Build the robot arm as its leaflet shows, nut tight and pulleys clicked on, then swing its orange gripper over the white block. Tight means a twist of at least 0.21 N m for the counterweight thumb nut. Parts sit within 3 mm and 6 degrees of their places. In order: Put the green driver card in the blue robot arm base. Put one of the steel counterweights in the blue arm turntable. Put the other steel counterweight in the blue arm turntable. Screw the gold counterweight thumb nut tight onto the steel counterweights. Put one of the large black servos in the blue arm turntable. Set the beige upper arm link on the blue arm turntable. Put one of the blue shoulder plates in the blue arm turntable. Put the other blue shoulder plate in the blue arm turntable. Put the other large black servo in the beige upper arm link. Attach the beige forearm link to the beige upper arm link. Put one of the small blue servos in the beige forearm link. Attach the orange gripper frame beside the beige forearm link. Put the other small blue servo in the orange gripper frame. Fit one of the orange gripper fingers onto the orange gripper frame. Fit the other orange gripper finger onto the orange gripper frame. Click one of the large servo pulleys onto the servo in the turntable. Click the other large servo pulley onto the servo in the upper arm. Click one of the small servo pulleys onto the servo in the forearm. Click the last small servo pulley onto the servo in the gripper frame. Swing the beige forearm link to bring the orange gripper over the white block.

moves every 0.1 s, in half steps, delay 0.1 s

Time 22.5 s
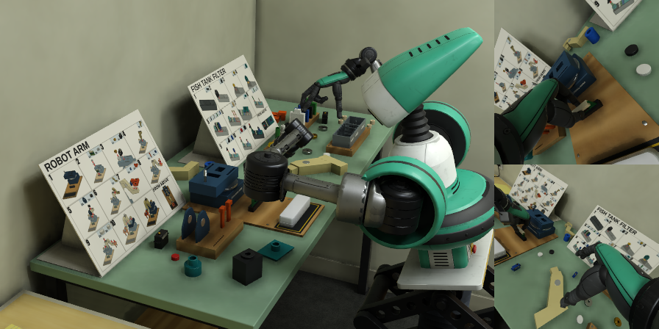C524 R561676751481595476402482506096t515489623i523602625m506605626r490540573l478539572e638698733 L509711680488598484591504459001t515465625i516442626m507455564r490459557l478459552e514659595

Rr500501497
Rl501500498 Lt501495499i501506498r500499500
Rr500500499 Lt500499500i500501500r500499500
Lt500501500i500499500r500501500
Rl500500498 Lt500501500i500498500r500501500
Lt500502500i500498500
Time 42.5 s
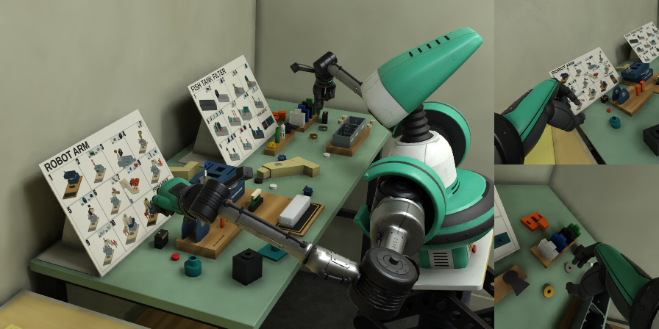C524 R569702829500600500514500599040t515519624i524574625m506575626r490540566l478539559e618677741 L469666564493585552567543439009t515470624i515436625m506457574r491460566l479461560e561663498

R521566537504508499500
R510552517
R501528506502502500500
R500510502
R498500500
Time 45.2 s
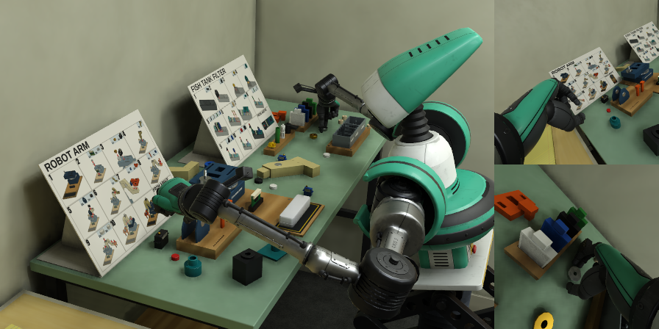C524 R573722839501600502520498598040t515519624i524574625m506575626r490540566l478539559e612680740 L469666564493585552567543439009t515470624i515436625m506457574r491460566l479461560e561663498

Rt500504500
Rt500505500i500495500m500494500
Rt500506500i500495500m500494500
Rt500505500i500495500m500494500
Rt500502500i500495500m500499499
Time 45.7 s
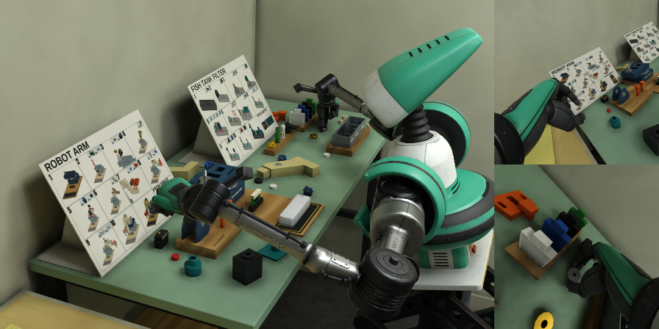C524 R573721838501600502520498598030t515523625i524567626m506568626r490540566l478539559e612679740 L469666564493585552567543439009t515470624i515436625m506457574r491460566l479461560e561663498

Rt500500499i500494500
Rt500506499i500498500m500496499
Rt501511498i499497499m500493499r500500498l501501499
Rt501515497i499497498m500492498r500500497l501500497
Rt501513498m500493498
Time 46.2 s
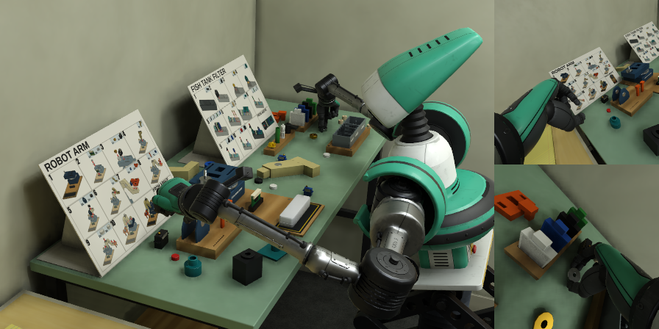C524 R573722838501600502520498598027t515523625i524565626m506566626r490540565l479539559e612679740 L469666564493585552567543439009t515470624i515436625m506457574r491460566l479461560e561663498

Rt501512498r500500497l501500497
Rt501510498m500494498r500500497
Rt500511497l500500498
Rt500512497i499496499m499493497r500500497l500500498
R500496500t500510498i499497500m499494498l500500498
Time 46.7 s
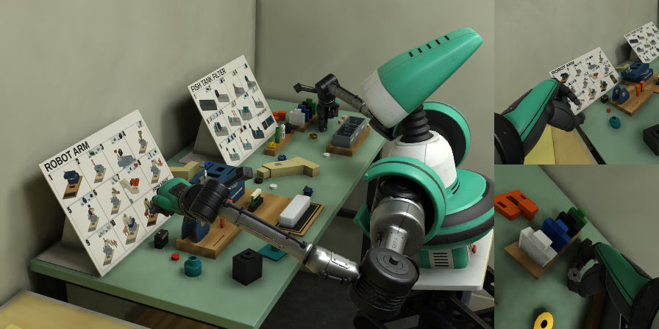C524 R573722838501600502520498598026t515524624i524564625m507566626r490540561l479539555e612679740 L469666564493585552567543439009t515470624i515436625m506457574r491460566l479461560e561663498

R500472498500500502500r500501497l500501498
R499442496i500497499m500494498
R492412487500498502500t500510498l500501499
R484396472497496504500r499501499l500501499
R472396454497494504500t500511497i499496499m500493497r499501499
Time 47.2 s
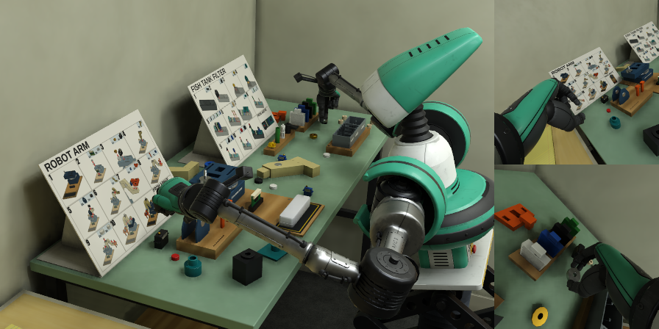C524 R572709837500600502520499598026t515524624i524564625m506566626r490541558l479540552e613677741 L469666564493585552567543439009t515470624i515436625m506457574r491460566l479461560e561663498

R464406439497496504500t500513497m500492497l500501499
R454420425495494505500r500501499
R449430416495494505500
R446440410495492507500r500501499
R442450405493492507500e498500500
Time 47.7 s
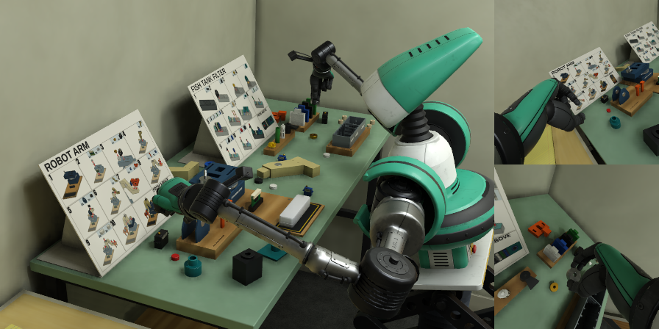C524 R562688820495600500515501599025t515525624i523564625m506566626r490542556l478542551e616676741 L469666564493585552567543439009t515470624i515436625m506457574r491460566l479461560e561663498

R440458403493490507500e492502499
R438462403493488507500
R439468401491486509500
R437472399491484509500
R437478399491482509500
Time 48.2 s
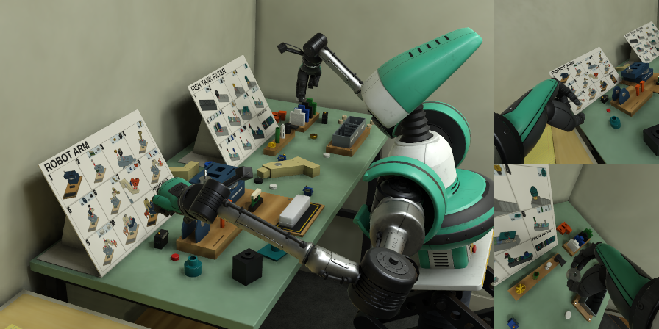C524 R547678795489599494505507600025t515525624i523564625m506566626r490543556l478542551e614678741 L469666564494585552567543439009t515470624i515436625m506457574r491460566l479461560e561663498

R435480398493480507500
R435482398493480507500e463506491
R435484398493478505500t499512497e471494494
R437488399493478505500e476484497
R435490398495476503500e474480497
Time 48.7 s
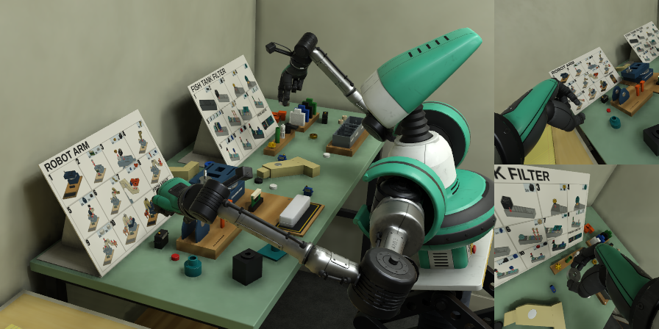C524 R531674770485598486488512599025t515525624i523564625m506566626r490543556l478542551e606680739 L469666564493585552567543439009t515470624i515436625m506457574r491460566l479461560e561663498

R435492396496476499500e467480493
R433494396498476498500e459480490
R433496396502478498500e453478488
R433498396505480497500e450476483
R433498396507482495500e444472478
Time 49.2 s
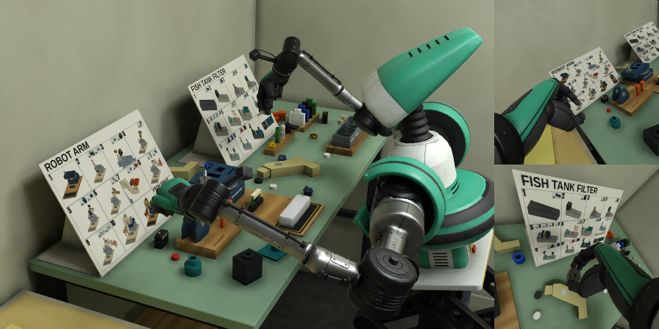C524 R515673744489598484469512594025t515525624i523564625m506566626r490543556l478542551e598675737 L469666564494585552567543439009t515470624i515436625m506457574r491460566l479461560e561663498

R436500394509484495500e439470472
R436504394509488495500e436474465
R435504396509490495500e435472459
R435508396509490495500e435470455
R435510396508492497500e440462452
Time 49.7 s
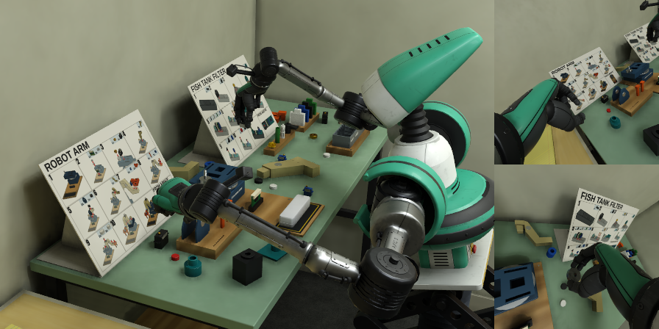C524 R500673717495599491459507591025t515525624i523564625m506566626r490543556l478542551e582668729 L469666564493585552567543439009t515470624i515436625m506457574r491460566l479461560e561663498

R437512397508494497500t498512498e442452448
R437512397508494497500e447442442
R437518399506496499500e448446434
R439520399506496499500e446460422
R442528405e452472421
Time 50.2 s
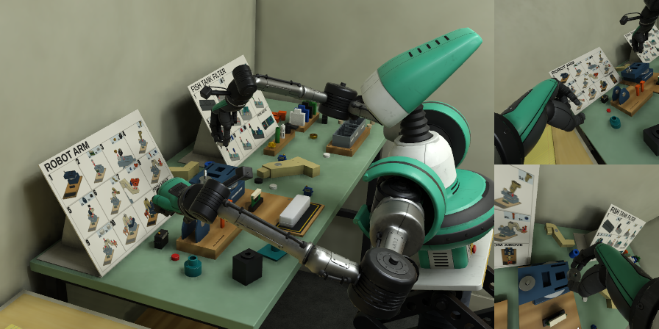C524 R484677692499600498454501589026t514524625i523564625m506566626r490543556l478542551e568655714 L469666564493585552567543439009t515470624i515436625m506457574r491460566l479461560e561663498

R447534414504498501500e456486421
R464538441
R481536465502498500500t500513497
R493526489
R497514495
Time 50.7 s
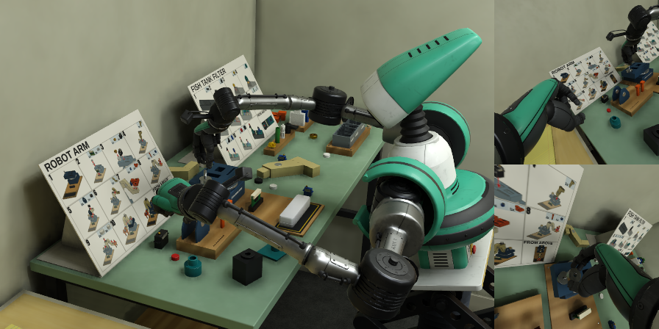C524 R474686676500600501453499588026t514524625i523564625m506566626r490543556l478542551e559653698 L469666564494585552567543439009t515470624i515436625m506457574r491460566l479461560e561663498

hold
hold
hold
hold
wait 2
R502500500500500502500
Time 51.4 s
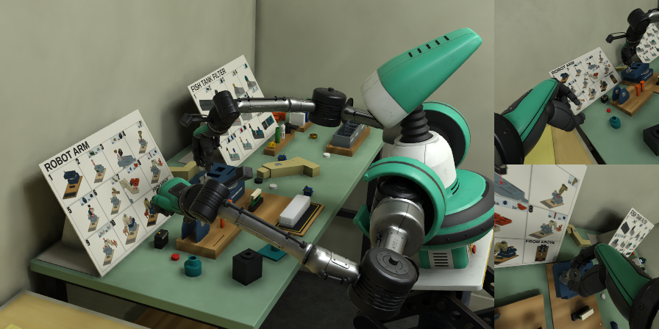C524 R474687675499600501453499588025t514525625i523564625m506566626r490543556l478542551e558654697 L469666564493585552567543439009t515470624i515436625m506457574r491460566l479461560e561663498

R500504500499500506500
R500506502499500506500
R500506500t501513497
R500506500
R500506500
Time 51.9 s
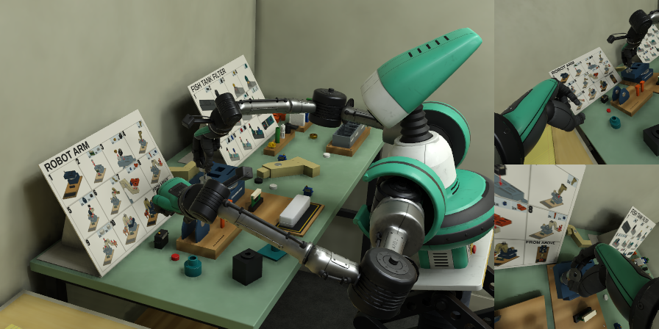C524 R474688675496600500453498588025t514525625i523564625m506566626r490543556l478542551e559655699 L469666564493585552567543439009t515470624i515436625m506457574r491460566l479461560e561663498

R502508500
R502508500
R502510500
R500510500
R500510500
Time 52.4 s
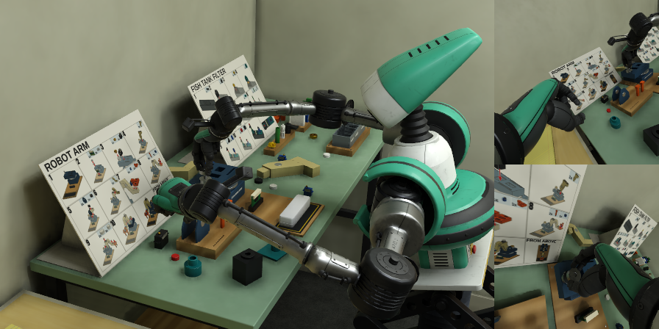C524 R474691675496600500453498588025t515525625i523564625m506566626r490543556l478542551e559656699 L469666564493585552567543439009t515470624i515436625m506457574r491460566l479461560e561663498

R500510500
R502510500
R502510500
R500510500
R500512500
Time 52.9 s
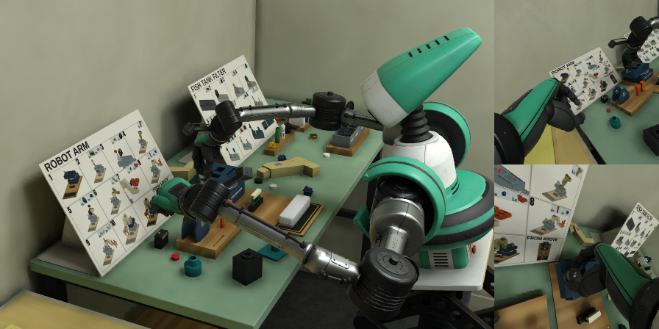C524 R474694675496600500453498588025t515525625i523564625m506566626r490543556l478542551e559658700 L469666564493585552567543439009t515470624i515436625m506457574r491460566l479461560e561663498

R500510500
R502504500
R500498500
hold
hold
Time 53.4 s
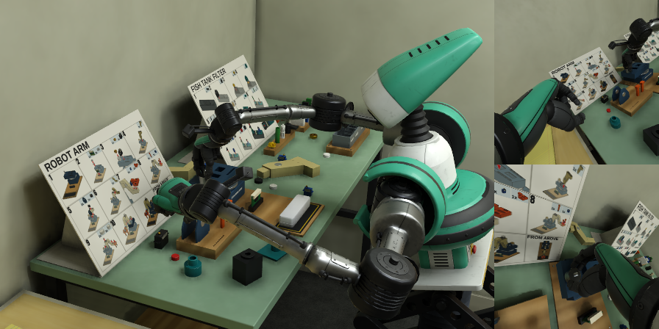C524 R474695675496600500453498588025t515525625i523564625m506566626r490543556l478542551e559659700 L469666564493585552567543439009t515470624i515436625m506457574r491460566l479461560e561663498

R502500500
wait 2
Rt500508498i500497499m500495498
Rt500502500i500499500m500499500
Rt500499500i500501500m500501500
Rt500499500i500502500m500501500
Rt500498500i500503500m500502500
Rt500498500i500503500m500503500
Rt500494500i500507500m500507500r500499502l500499501
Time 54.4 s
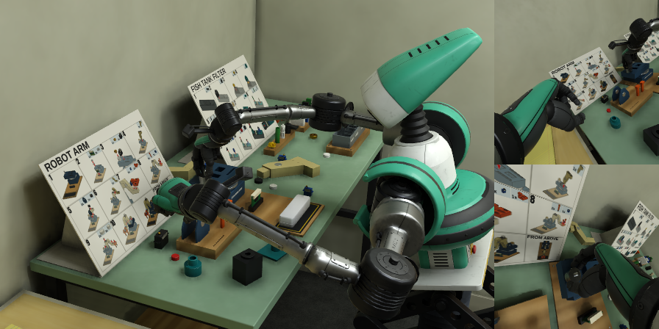C524 R474695675496600500453498588030t515522625i524566625m506569626r490543556l478542551e559659700 L469666564493585552567543439009t515470624i515436625m506457574r491460566l479461560e561663498

Rt500497499i500507500m500505499r500497503l500499504
Rr500498506l500499503
Rr500499504l501499505
R502490500t500502500r500500507l501499506
R503466505t501506500i500498500m500497500r500500504l501499504
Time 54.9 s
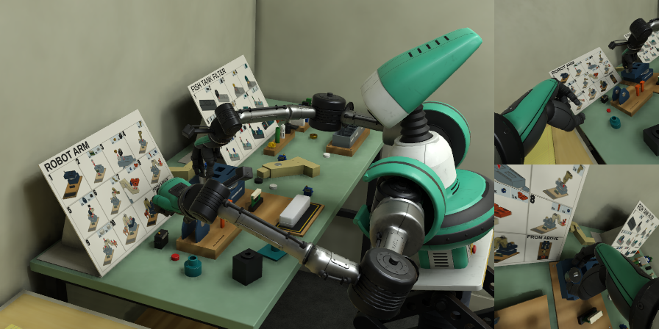C524 R474695675496600500453498588040t515519624i524574625m506574625r490540562l478540556e559659700 L469666564493585552567543439009t515470624i515436625m506457574r491460566l479461560e561663498

R510442515500498500500t500503500i500497500r500500503l500499502
R527432542t500502500i500499500m500499500
R545436567500496500500t500499500m501500500r500500501
R557450588500494500500t500501500i500499500m500499500e555482582
R562464595500492500500t500506499i500497499m500496499r500500499l501501499
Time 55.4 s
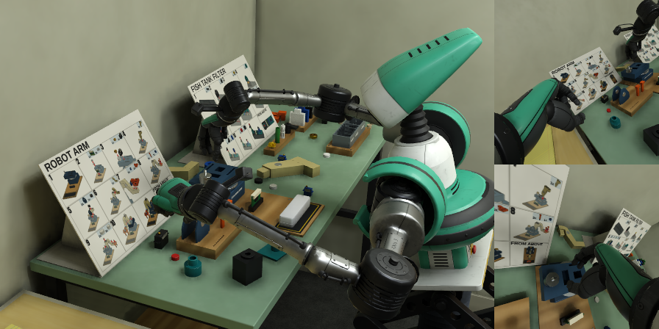C524 R480681685496600500451498587035t515522624i524572625m506572625r490540566l478539559e563654707 L469666564494585552567543439009t515470624i515436625m506457574r491460566l479461560e561663498

R565476598500492500500t501510498i499495499m500495498r500500497l501501497
R565482598500490498500t500499500i500500501m500501500r500500499l501500499
R565488600500490498500t500495501i500502501r500500501l500500502e585506572
R565490600500488498500l500500502e588504564
R565494600500486498500m500501501e591506557
